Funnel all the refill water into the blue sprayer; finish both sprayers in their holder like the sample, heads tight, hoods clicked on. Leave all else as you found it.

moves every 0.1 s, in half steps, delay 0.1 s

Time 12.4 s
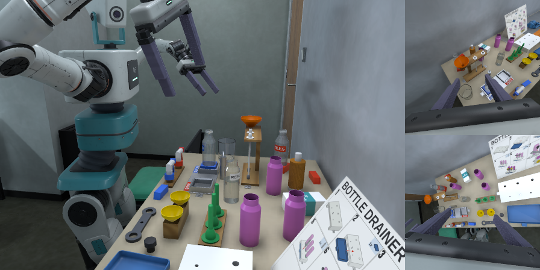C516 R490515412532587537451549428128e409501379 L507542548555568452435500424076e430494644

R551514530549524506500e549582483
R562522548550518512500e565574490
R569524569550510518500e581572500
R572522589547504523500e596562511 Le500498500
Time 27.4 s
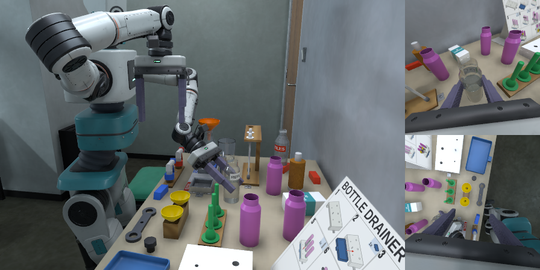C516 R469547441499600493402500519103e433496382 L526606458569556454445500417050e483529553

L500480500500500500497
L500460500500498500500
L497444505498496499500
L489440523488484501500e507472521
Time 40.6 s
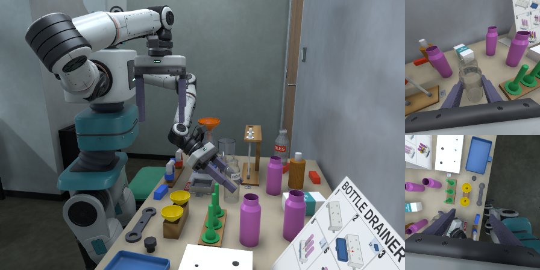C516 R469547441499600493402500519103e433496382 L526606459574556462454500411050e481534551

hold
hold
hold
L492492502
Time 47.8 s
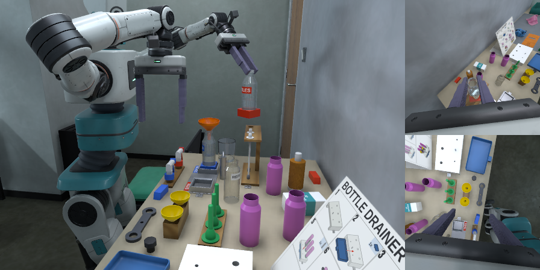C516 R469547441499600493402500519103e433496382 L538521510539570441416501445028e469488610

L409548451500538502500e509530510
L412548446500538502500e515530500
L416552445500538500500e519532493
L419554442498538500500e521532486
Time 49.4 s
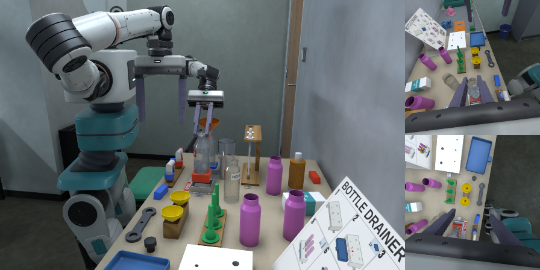C516 R469547441499600493402500519103e433496382 L496569481487571430402500518028e482518599

L500500500
hold
hold
hold
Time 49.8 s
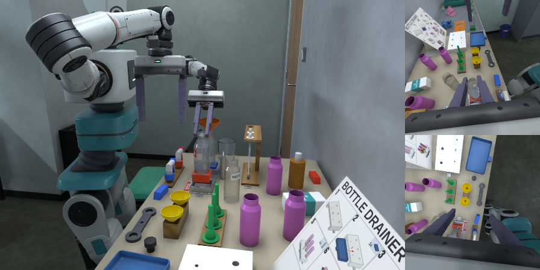C516 R469547441499600493402500519103e433496382 L496569481487571431402500518028e482518599

L500508500500502500500
L500518500
L500524500
L498524500
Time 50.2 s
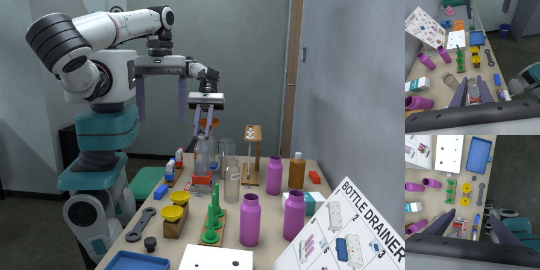C516 R469547441499600493402500519103e433496382 L496573481487571431402500519028e482520599

L498522500e500506500
L500520502e500504500
L500516502e500504500
L500512500
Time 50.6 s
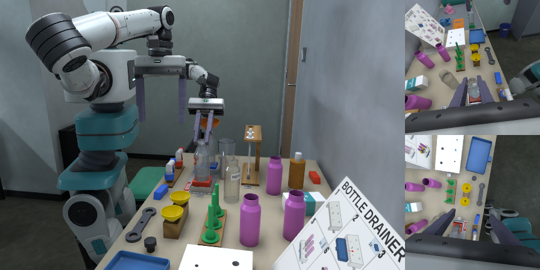C516 R469547441499600493402500519103e433496382 L496577481487571431402500519028e482522599

L500506500
hold
hold
L498502500500500500540
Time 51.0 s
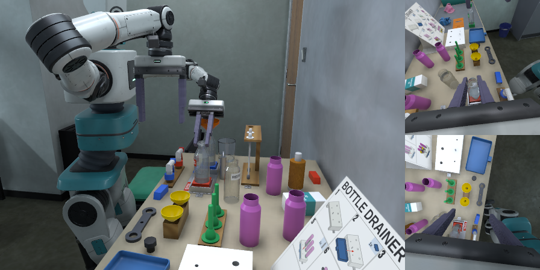C516 R469547441499600493402500519103e433496382 L496578481486571431402500519028e482522599

L498502500500500500540
L500502500500500500540
L500502500500500500540
L500502500500500500540
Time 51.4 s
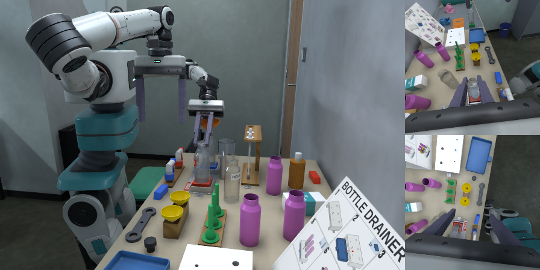C516 R469547441499600493402500519103e433496382 L496578481487571431402500519028e482522599

L500502500500500500540
L500502500500500500540
L500500500500500500540
L500500500500500500540
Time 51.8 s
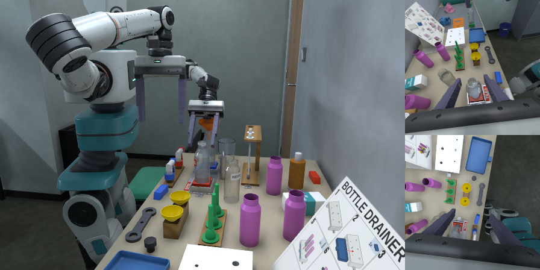C516 R469547441499600493402500519103e433496382 L496578481486571431402500519068e482522599

L500500500500500500540
L500498500500500500537
hold
hold
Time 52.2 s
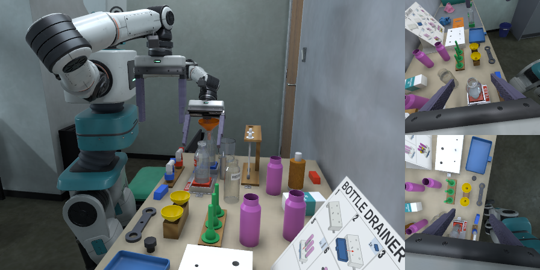C516 R469547441499600493402500519103e433496382 L496578481486571431402500519109e482522599

hold
L500492502
L502476508
L503454522502498501500
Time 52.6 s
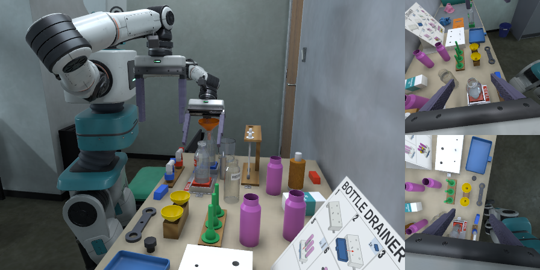C516 R469547441499600493402500519103e433496382 L496576482486571431402500519109e482521600

L508436539508496500500
L512438557516492500500
L514456571527486499500
L516474580533482500500
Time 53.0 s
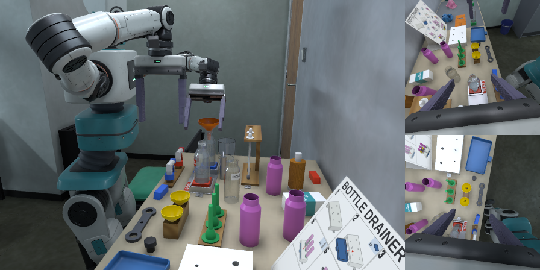C516 R469547441499600493402500519103e433496382 L499564493491579439401498512109e479509605

L518484586533482500500
L518486588532482498500e476442519
L519488590532480496500
L515488577526484497500
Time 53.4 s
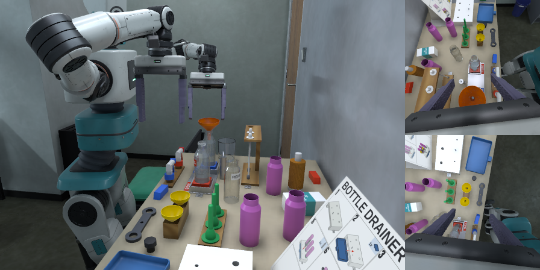C516 R469547441499600493402500519103e433496382 L503560512500591459400499497109e473497610

L510490557516490498500
L507494535508496500500
L502498516
hold
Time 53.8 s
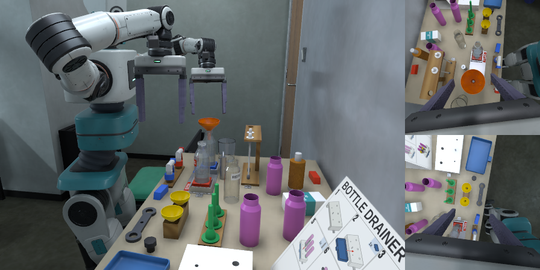C516 R469547441499600493402500519103e433496382 L504559521502594466400500492109e471494612

hold
hold
hold
L501514498
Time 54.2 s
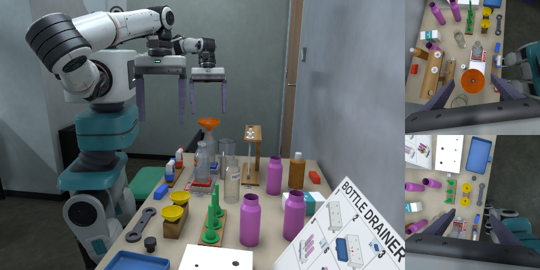C516 R469547441499600493402500519103e433496382 L504559521502594466400500493109e471494612

L503530495
L501546496
L501550498
L500542498
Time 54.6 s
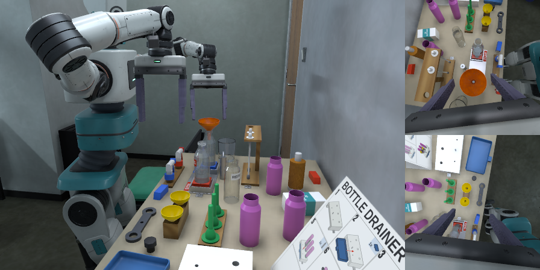C516 R469547441499600493402500519103e433496382 L505567520502594466400500493109e473498612

L500526500
L500512500
hold
hold
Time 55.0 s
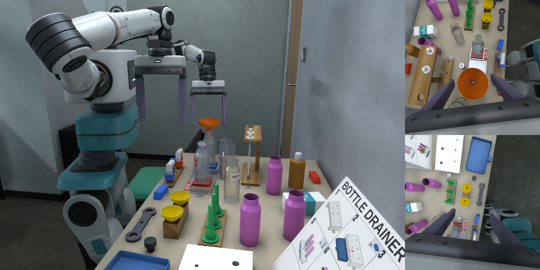C516 R469547441499600493402500519103e433496382 L504571520502594466400500493109e473500612

hold
hold
L500500500500500500470
hold
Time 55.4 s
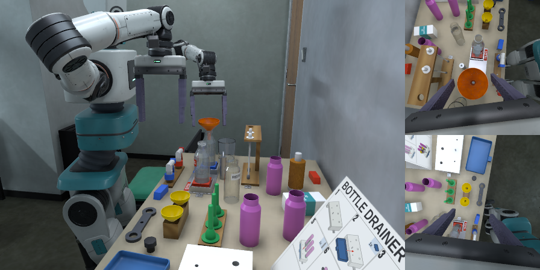C516 R469547441499600493402500519103e433496382 L504571520502594466400500493109e473500612

hold
hold
hold
hold
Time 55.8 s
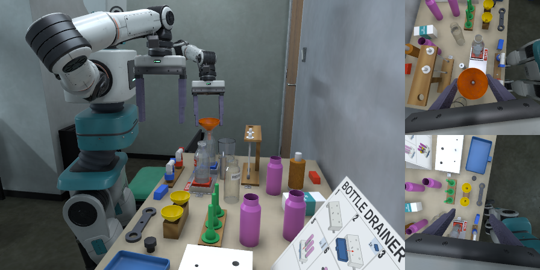C516 R469547441499600493402500519103e433496382 L504571520502594466400500493083e473500612

L500492500
L500476500500500500495e494482500
L502450501
L502426501
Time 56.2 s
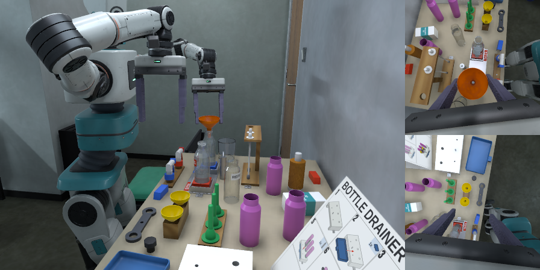C516 R469547441499600493402500519103e433496382 L505565520502594466400500493083e472497612

L520424505
L550438510498500500500
L578460515496500501500
L594478519
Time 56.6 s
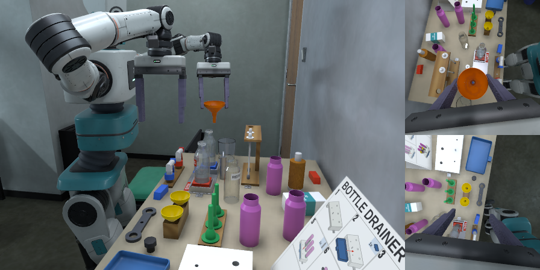C516 R469547441499600493402500519103e433496382 L514552522502594465400499493083e473494609

L601490522496500499500
L602496521
L602504521496498499500e525514452
L600514520
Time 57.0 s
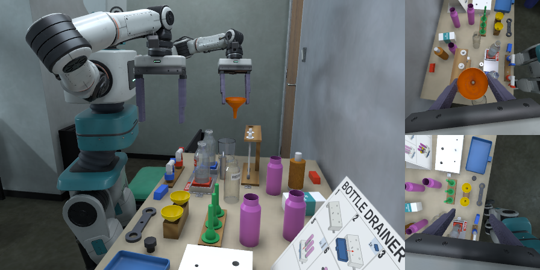C516 R469547441499600493402500519103e433496382 L536550527501592462400498493083e478498600

L579524517
L546532509499500496500
L519526503
L505512503
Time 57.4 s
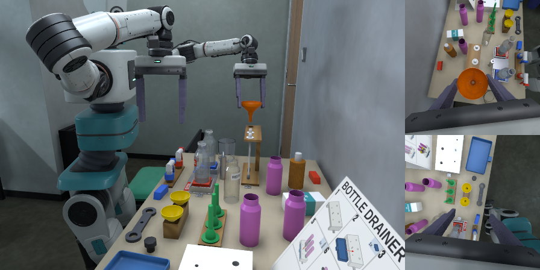C516 R469547441499600493402500519103e433496382 L547556529502592461400499493083e482503593

L500502502
hold
hold
hold
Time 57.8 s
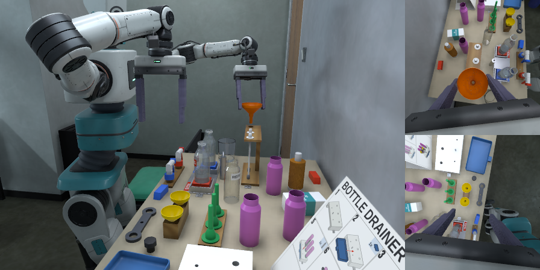C516 R469547441499600493402500519103e433496382 L548556530502592461400499493083e482503594

L500510498
L500524498
L500542500
L500552500
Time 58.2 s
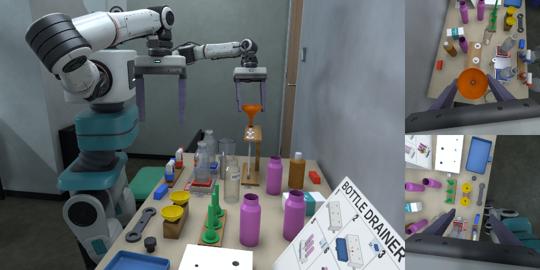C516 R469547441499600493402500519103e433496382 L547561529502592461400499493083e482505594

L500548500
L500536500
L500522500
L500516500
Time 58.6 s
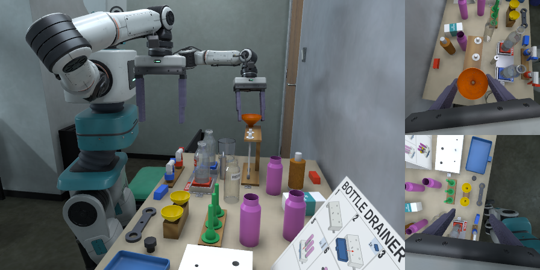C516 R469547441499600493402500519103e433496382 L548570529502592461400499493083e482509595

hold
hold
L500502498500500500520
hold
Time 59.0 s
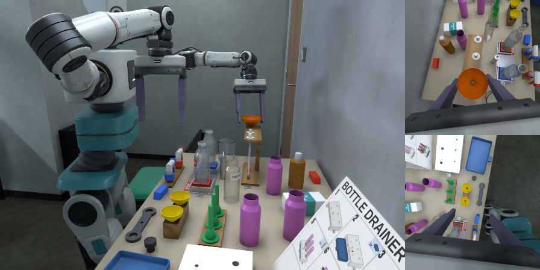C516 R469547441499600493402500519103e433496382 L548570529502592461400499493085e482509595

hold
hold
L500496500
L500482502
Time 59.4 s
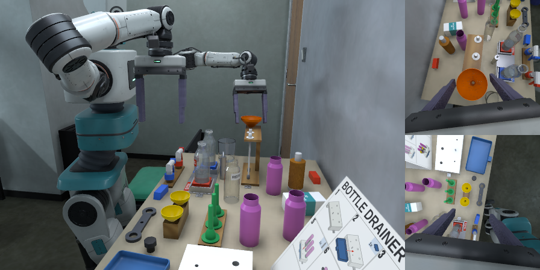C516 R469547441499600493402500519103e433496382 L547571529502592461400499493103e482509595

L500462500
L498440490
L495430479500498500500
L491460455498492500500
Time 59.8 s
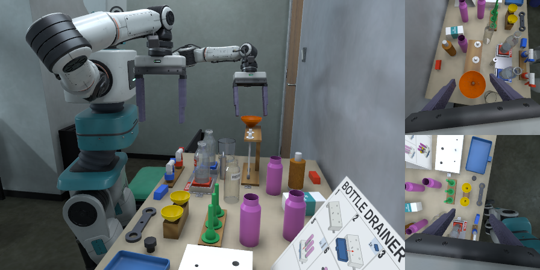C516 R469547441499600493402500519103e433496382 L547559527502592461400499492103e482504593

L488500435496484499500
L489522431493474498500
L490524436491468496500
L491520449491474496500e496492507
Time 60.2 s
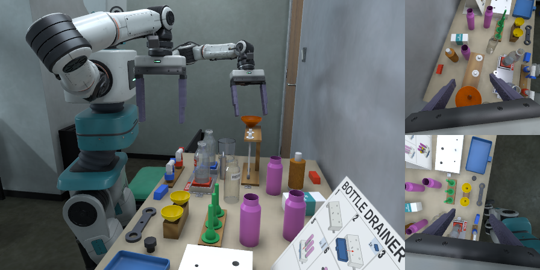C516 R469547441499600493402500519103e433496382 L545561513511590458403500475103e482503593

L493516463493484498500
L497508480496492499500
hold
hold
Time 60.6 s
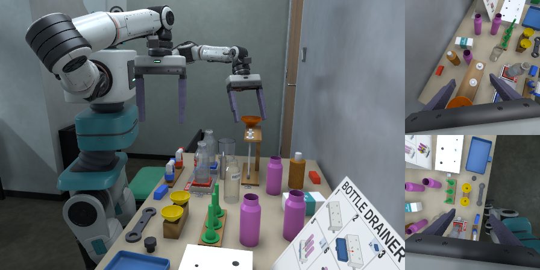C516 R469547441499600493402500519103e433496382 L544563508516588456406500467103e482502593

L500500500
hold
hold
L502512500500500500460
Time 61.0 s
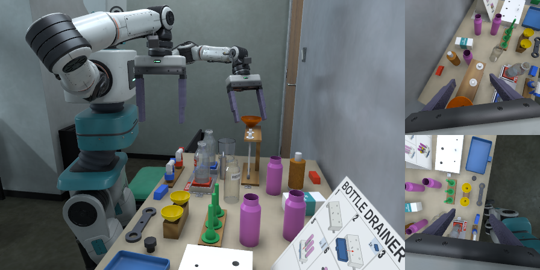C516 R469547441499600493402500519103e433496382 L544563508516588456406500467103e482503593

L502524500500500500460
L500532500500500500460
L500534500
L500530502500500500460
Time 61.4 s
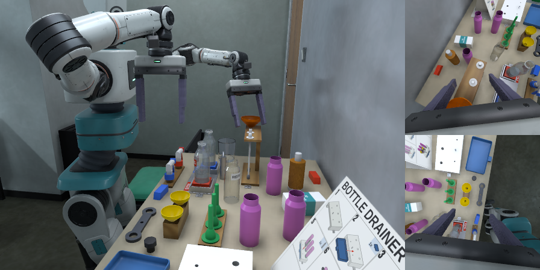C516 R469547441499600493402500519103e433496382 L544569508515588456406500467077e482506593

L500520500500500500460
L500510500500500500472
hold
hold
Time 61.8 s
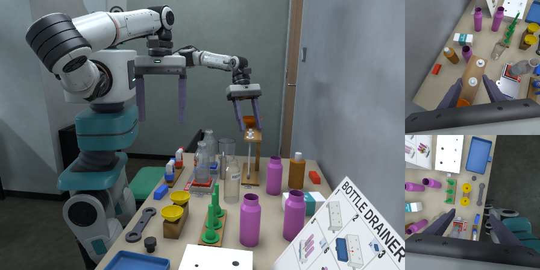C516 R469547441499600493402500519103e433496382 L544572508515588456406500467039e483507593

hold
hold
L500500500500500500473
hold
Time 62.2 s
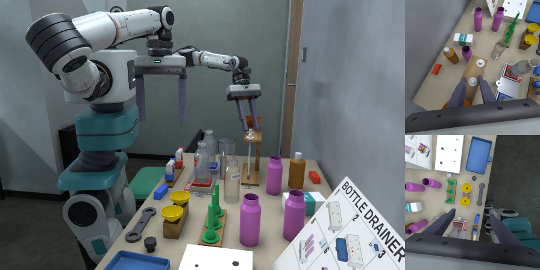C516 R469547441499600493402500519103e433496382 L544572508515588456406500467014e483507593

hold
hold
L500490500
L500474500500500500497
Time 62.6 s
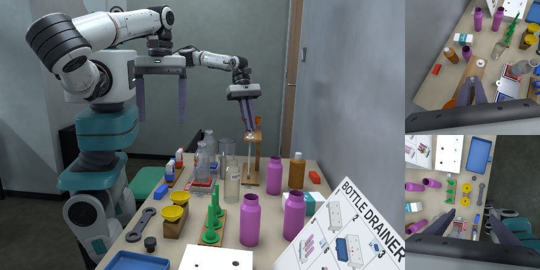C516 R469547441499600493402500519103e433496382 L544572508515588456406500467011e483507593

L500450500500500500497
L500422500
L500402500
L500396500
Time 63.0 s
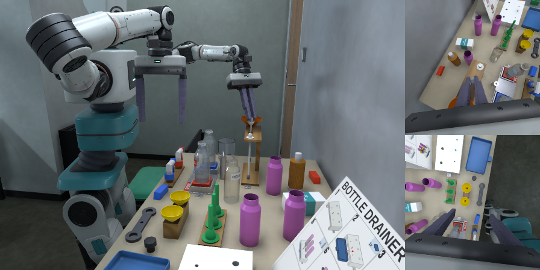C516 R469547441499600493402500519103e433496382 L544556508516588455406500467011e481500592

L500396500
L500396500
L492404502
L481416505
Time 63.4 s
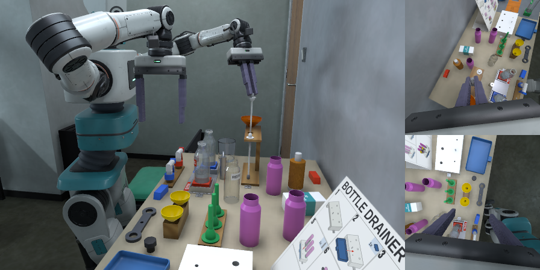C516 R469547441499600493402500519103e433496382 L543534508515588456406500467011e479491588

L458440515
L428472527e467470566
L407496532
L399508534
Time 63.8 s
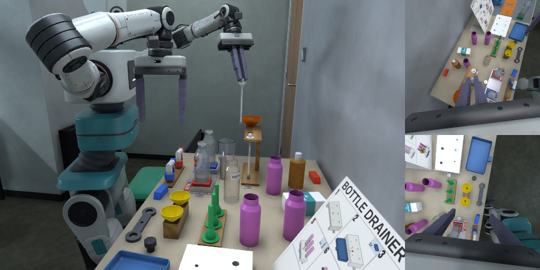C516 R469547441499600493402500519103e433496382 L529526513516588456406501467011e473484599

L401514533
L403516533
L416514528
L441510519
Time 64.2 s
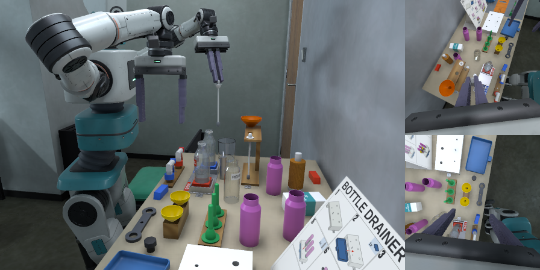C516 R469547441499600493402500519103e433496382 L509528520516588456406501467011e464484615

L468506510e484496519
L486504503
hold
hold
